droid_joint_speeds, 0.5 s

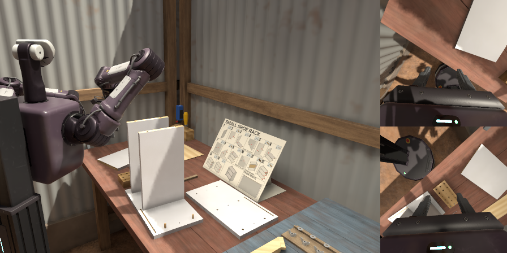R joints 148 32 -119 125 -60 39 73, 375 -84 272, 4 7 -100, 93 35 7, 65. L joints 111 48 -119 102 -69 15 -41, 490 223 106, 0 -12 -99, -6 -99 12, 66. Torso joints 630. Base. Camera -668 -874 711, 89 34 -31, 36 -93 1

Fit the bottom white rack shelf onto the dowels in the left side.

[-0.60, -0.37, -0.32, -0.43, 0.53, -0.61, -0.85, 0.41, -0.20, -0.27, 0.07, -0.38, 0.21, 0.18, -0.07, 0.40, 0.001, 0.000, 0.000, 0.000]
